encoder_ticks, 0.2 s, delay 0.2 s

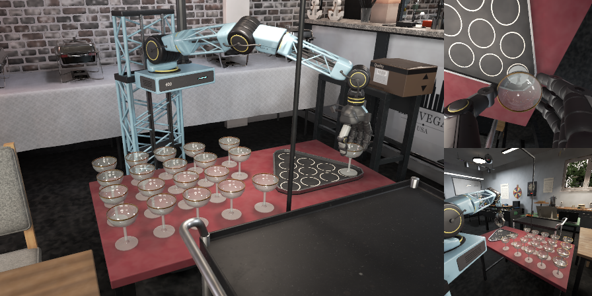R joints -7 75 30 42 -30 67 -62, 951 274 121, 1 3 -100, 1 100 3, 79, tips 0 -49 176, 30 44 178, 0 54 178, -30 46 178. Torso joints 550. Base. Camera 1633 -997 689, -70 61 -39, 66 75 -1
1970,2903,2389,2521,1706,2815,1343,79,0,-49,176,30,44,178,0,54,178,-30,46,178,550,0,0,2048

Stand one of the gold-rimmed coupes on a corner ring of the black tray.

1970,2906,2388,2522,1706,2812,1343,64,0,-49,175,30,45,178,0,54,178,-30,47,178,550,0,0,2048
